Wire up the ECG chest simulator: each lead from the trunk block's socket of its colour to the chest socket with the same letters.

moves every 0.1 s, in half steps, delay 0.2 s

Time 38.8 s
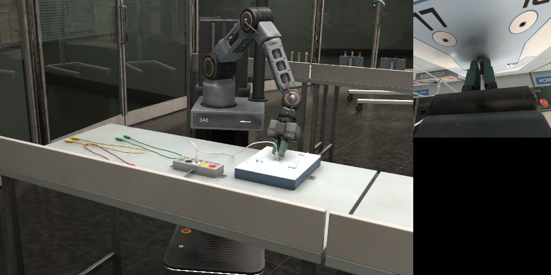C517 R562639644476587457587500451011e545529710

hold
R500498500
R503490505
R505480511
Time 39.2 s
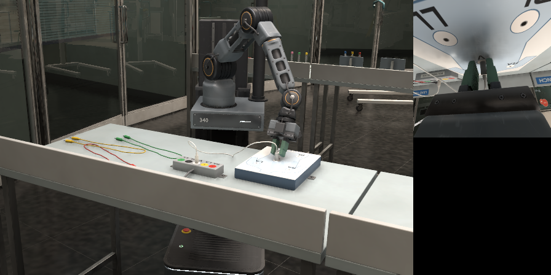C517 R562639644476587457587500451019e545529711

R508460523500498500500
R509444535502496500500
R492444543509490496500
R467454548518484491500
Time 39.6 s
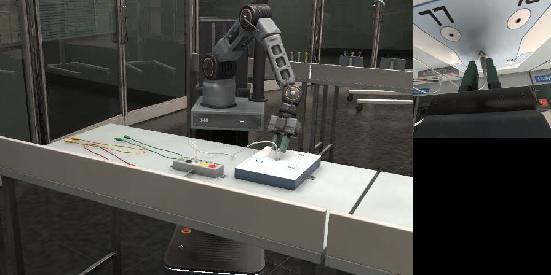C517 R563634647476587457587500451019e544525714

R438474549526476489500
R416492550530470488507
R400500552531470490500
R392502556531470492500
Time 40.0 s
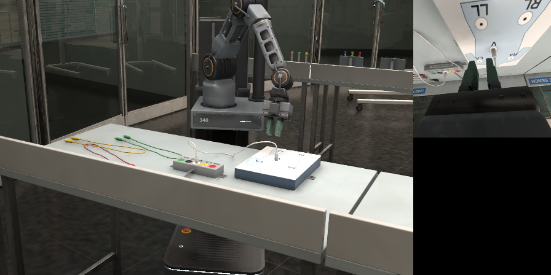C517 R557623657486593465593500463019e534514723

R385502560533468494500
R375502562536466497500
R368502566539466498500
R365500569539466500500
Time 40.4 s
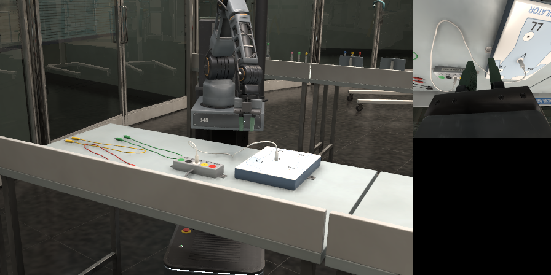C517 R530623670499599489599500488026e518507729

R365500569538466503500
R362500568539464507500
R360500568539464509500
R358498567538464513500
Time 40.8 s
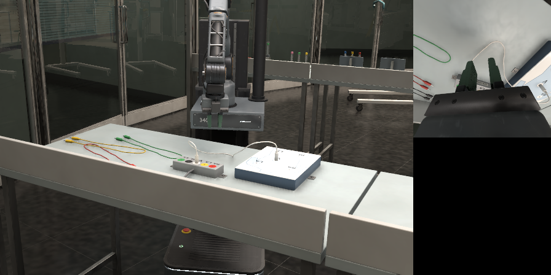C517 R500623685498599517599500514026e507507729

R358496567537464515500
R358496565535466518500
R356496565536464520500
R353494564534464522500
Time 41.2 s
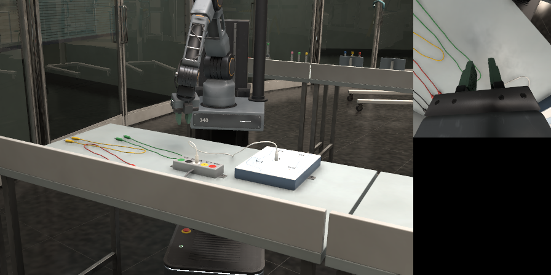C517 R470623700483590540592499540026e497510727

R355494561533464525500
R356494559532464527500
R363500555530464528500
R380510547526464529500
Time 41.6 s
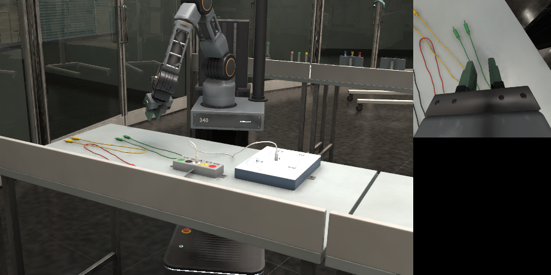C517 R442622712462576552580499560026e488513726

R404528535521468528500
R433554521516476521500
R459572510508484515500
R480574501
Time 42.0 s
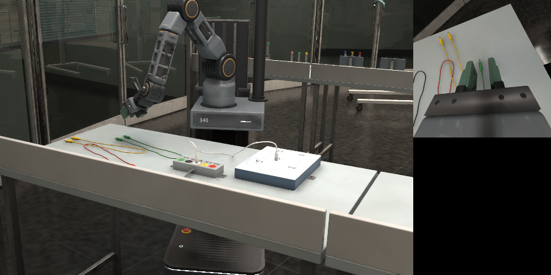C517 R417625723436556552563499578026e475520724

R493564498501496504500
R498542499
R500520498
R500506498
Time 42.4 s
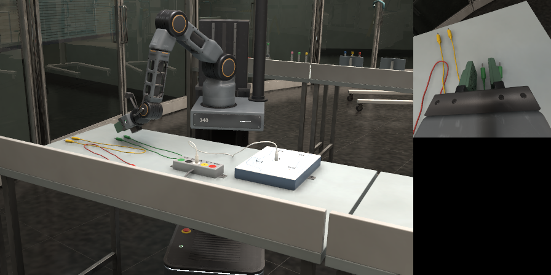C517 R411640725429550550557500582026e465534718

hold
R500500500
hold
R500502498
R500508494500502500500
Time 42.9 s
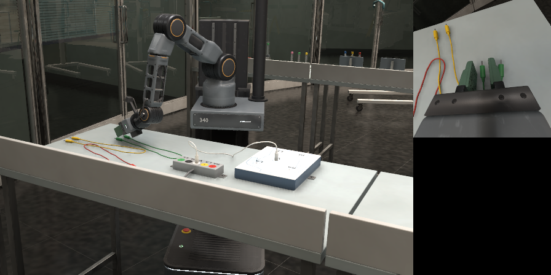C517 R411643725429550549557500582026e464536717

R500512492500504500500
R500516494
R500518498
R500518500
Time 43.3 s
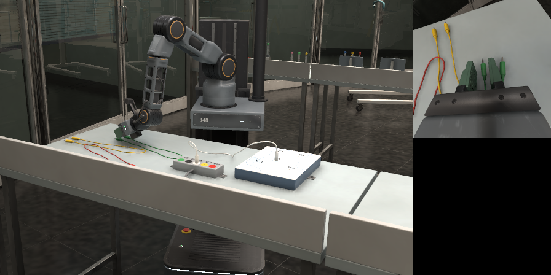C517 R411645723430550551558500581026e464537715

R500514500
hold
hold
R500500500500500500474
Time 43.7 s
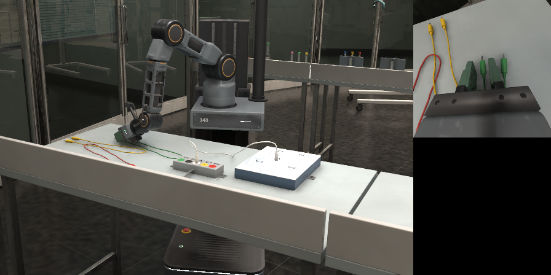C517 R411648723430550551558500581026e463541714

hold
hold
hold
hold
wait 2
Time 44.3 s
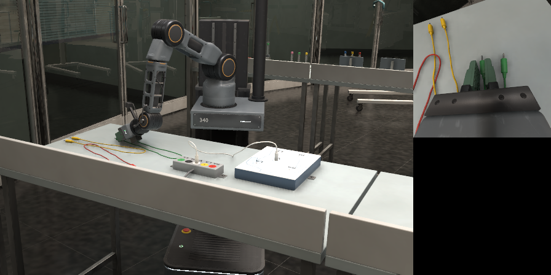C517 R411648723430550551558500581011e462541714

hold
R500494500
R500484500
R501460498498498499500
R506438492497496495500
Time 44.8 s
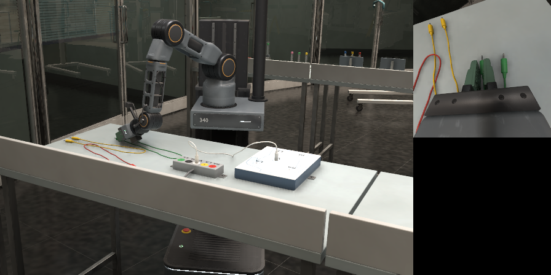C517 R411648723430550551558500581010e463540714

R519424477492490485500
R531422459486480477500
R546434437481472466500
R560454419479466458500
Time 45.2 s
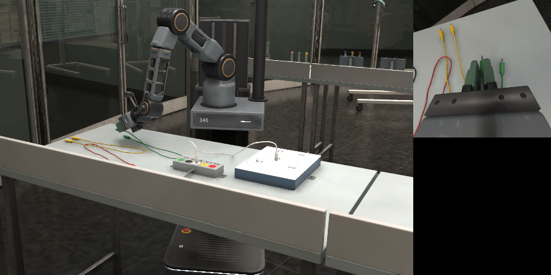C517 R413636721430555546555500584010e469528719

R571476404481462451500
R577494398485462448500
R580502393487462448500
R584504392489462449500
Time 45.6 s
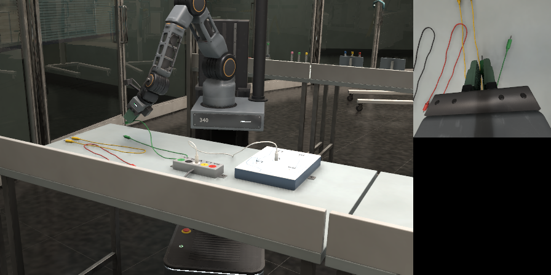C517 R428624701446582517529499596010e486512729

R585504394493462448500
R585506394497462447500
R587504394501462446500
R588502397505462445500
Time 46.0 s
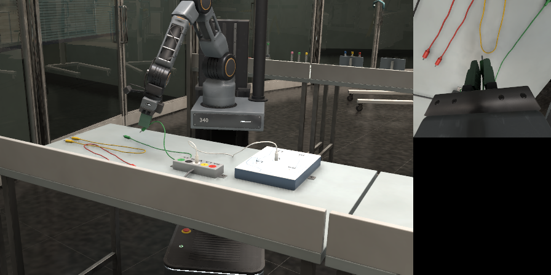C517 R446625678478598501501499600010e489514725

R587502402509462444500
R582500407513462445500
R572500418516462449500
R560502435517466454500
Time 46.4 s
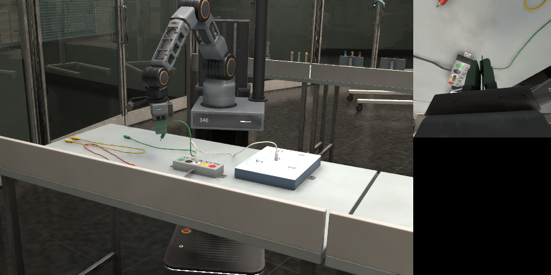C517 R463625659512599504475499597010e487521715

R543510456514476467500
R526520473509484479500
R514530488505492488500
R503538497
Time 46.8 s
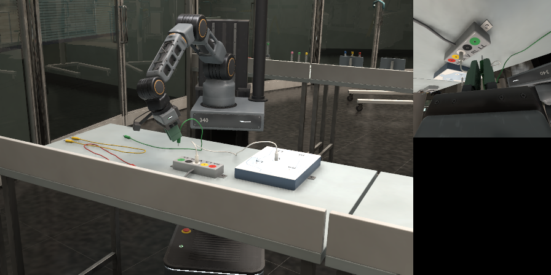C517 R476625644540589522452500588010e485537701

R500532500
R500518500
R500508500
hold
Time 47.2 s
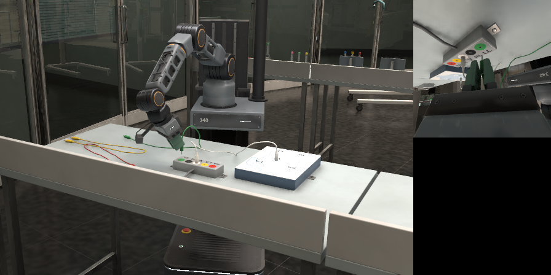C517 R477632643543586526449500586010e484544697

hold
hold
R498502499
R498506499
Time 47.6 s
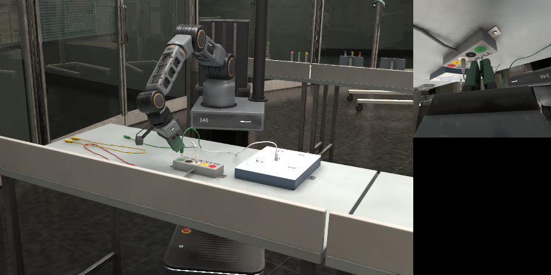C517 R477633643543587525449500586010e484544697

R497510497
R499510496
R500512498
R500512500
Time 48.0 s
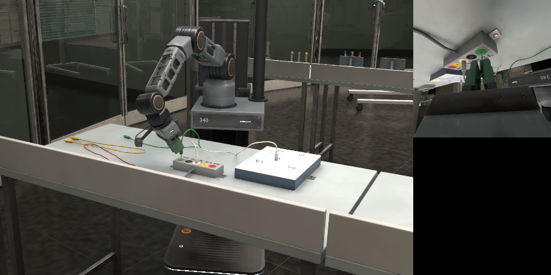C517 R477635642543586525449500586010e484546696

R500510500
R500510500
R500508500
R500506500
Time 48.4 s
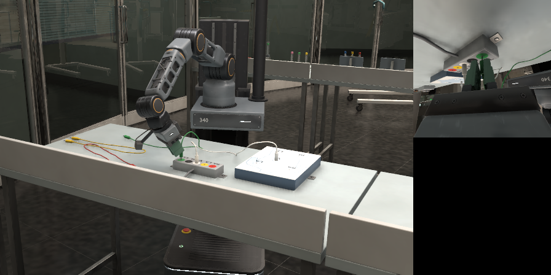C517 R477637642543586525449500586010e484547695

R500506500
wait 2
R500514500
R500522500
R500526500
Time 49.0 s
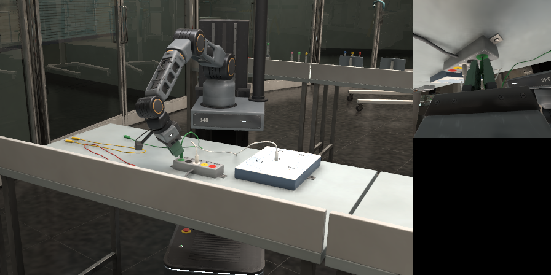C517 R477637642544586526449500586010e483548695

R500528500
R500532500
R500526500
R500528500
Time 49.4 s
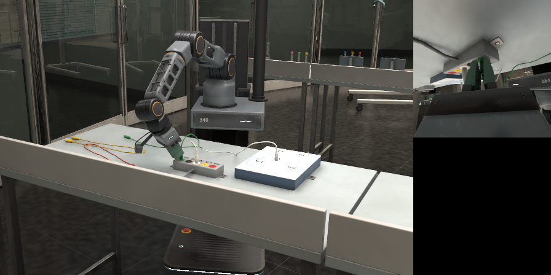C517 R477640642544586526449500586010e483550694

hold
hold
R500516500
R500504500
R500498500
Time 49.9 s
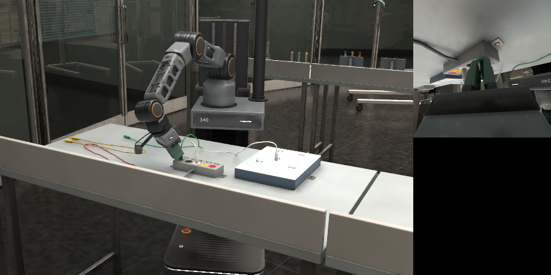C517 R477640642545586526449501586010e483550694

R500492500
hold
hold
R500500500
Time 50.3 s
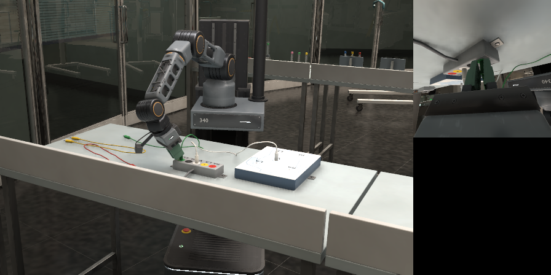C517 R477640642543587525449500586010e483549695

hold
hold
hold
R500500500500500500510
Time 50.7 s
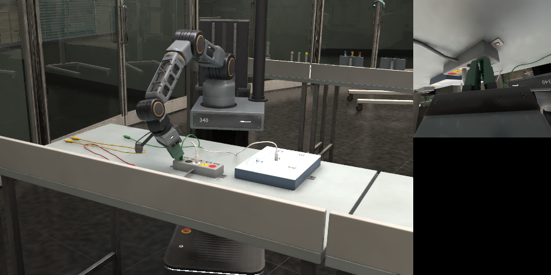C517 R477640642543587525449500586010e483549695

R500500500500500500509
hold
hold
R498496500
R493486498
